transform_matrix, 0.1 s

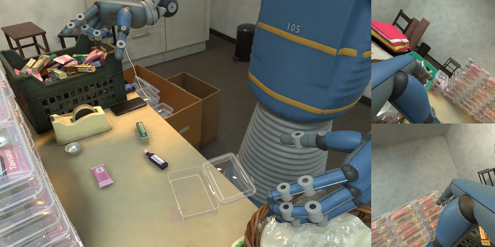R 759 -292 357, 76 46 -46, 62 -71 33, 110, tips 27 -18 196, 27 167 197, 11 70 126, -18 65 110. L 603 377 262, 50 -77 -40, -83 -56 4, 154, tips 26 17 196, 37 -167 199, 7 -168 200, -22 -169 194. Camera 1023 617 703, -45 -66 -60, -82 57 0
right matrix: 0.175 0.622 0.763 0.759 0.539 -0.709 0.455 -0.292 0.824 0.332 -0.459 0.357; gripper: 0.110; thumb: 0.027 -0.018 0.196; index: 0.027 0.167 0.197; middle: 0.011 0.070 0.126; ring: -0.018 0.065 0.110
left matrix: 0.260 -0.826 0.500 0.603 -0.312 -0.562 -0.766 0.377 0.914 0.043 -0.403 0.262; gripper: 0.154; thumb: 0.026 0.017 0.196; index: 0.037 -0.167 0.199; middle: 0.007 -0.168 0.200; ring: -0.022 -0.169 0.194

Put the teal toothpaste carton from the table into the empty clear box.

right matrix: 0.172 0.622 0.764 0.760 0.538 -0.709 0.456 -0.292 0.825 0.333 -0.456 0.357; thumb: 0.026 -0.017 0.196; middle: 0.011 0.070 0.119; ring: -0.018 0.065 0.107
left matrix: 0.259 -0.827 0.500 0.603 -0.313 -0.561 -0.766 0.377 0.914 0.042 -0.404 0.262
